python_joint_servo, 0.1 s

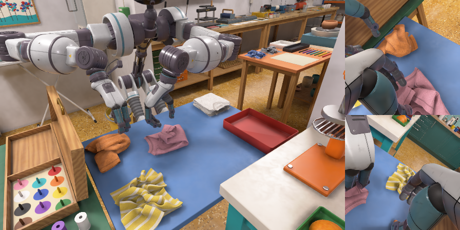R joints -14 96 46 122 69 -59 43, 650 -433 157, -1 0 -100, 100 0 -1, 50, tips 21 23 153, 29 93 155, 6 94 154. L joints 116 3 -81 81 92 -79 -28, 668 -254 122, 7 28 -96, 24 93 29, 42, tips 21 -27 153, 30 -89 154, 5 -89 154. Torso joints 362. Base. Camera 1323 -623 585, -73 46 -51, 55 83 -5
right.servo_j([-0.242, 1.679, 0.794, 2.122, 1.209, -1.024, 0.755])
right.gripper.move(0.050)
right.move_thumb(0.021, 0.023, 0.153)
right.move_index(0.029, 0.093, 0.155)
right.move_middle(0.006, 0.094, 0.154)
left.servo_j([2.021, 0.059, -1.416, 1.409, 1.602, -1.384, -0.492])
left.gripper.move(0.042)
left.move_thumb(0.021, -0.027, 0.153)
left.move_index(0.030, -0.089, 0.154)
left.move_middle(0.005, -0.089, 0.154)
torso.move(0.362)
base.move(0.000, 0.000, 0.000)

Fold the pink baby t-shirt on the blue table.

right.servo_j([-0.242, 1.681, 0.794, 2.122, 1.209, -1.025, 0.755])
right.move_index(0.030, 0.094, 0.155)
left.servo_j([1.987, 0.117, -1.379, 1.444, 1.622, -1.354, -0.526])
left.gripper.move(0.045)
left.move_thumb(0.021, -0.025, 0.153)
left.move_index(0.030, -0.091, 0.154)
left.move_middle(0.005, -0.091, 0.154)
